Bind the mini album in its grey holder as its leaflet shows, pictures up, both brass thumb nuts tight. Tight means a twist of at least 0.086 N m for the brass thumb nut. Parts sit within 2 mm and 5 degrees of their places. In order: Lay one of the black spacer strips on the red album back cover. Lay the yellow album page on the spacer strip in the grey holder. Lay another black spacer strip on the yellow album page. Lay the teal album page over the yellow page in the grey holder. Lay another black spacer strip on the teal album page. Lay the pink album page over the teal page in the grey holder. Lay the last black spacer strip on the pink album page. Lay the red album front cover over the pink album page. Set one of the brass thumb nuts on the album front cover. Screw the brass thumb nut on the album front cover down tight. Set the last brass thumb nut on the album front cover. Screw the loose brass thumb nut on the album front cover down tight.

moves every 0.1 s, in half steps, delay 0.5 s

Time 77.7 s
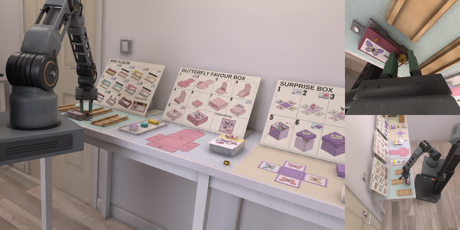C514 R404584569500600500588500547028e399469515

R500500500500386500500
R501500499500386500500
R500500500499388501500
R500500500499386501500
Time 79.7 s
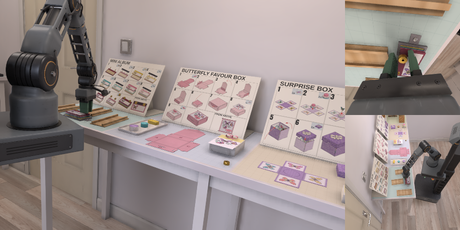C514 R404585568500600499493499400028e399469515

R500500500500432500500
hold
R500500500500496500500
hold
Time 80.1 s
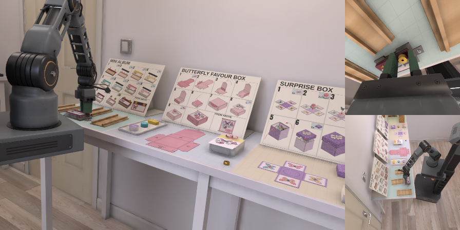C514 R404584568501600500569499428028e399469515

hold
R500500500500506500487
R500500500500510500500
R500500500500512500500
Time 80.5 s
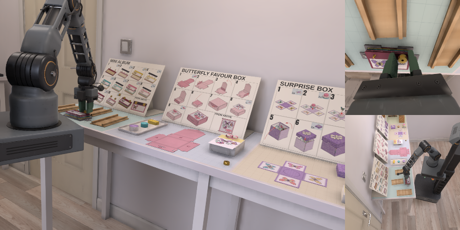C514 R404585568501600500596499471028e399469515

R500498500500520500500
R500498500500554500500
R500500500500590500500
R500500500501608501500
R500500500501612501500
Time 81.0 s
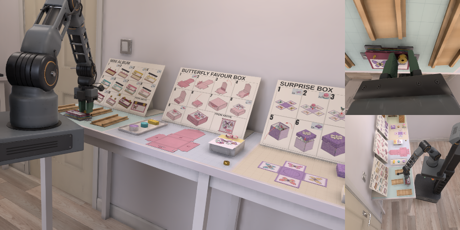C514 R404585568501600500595499468028e399469515

R500500500501612501495
R500500500501612499500
R500500500501614499500
R501500501503612500500
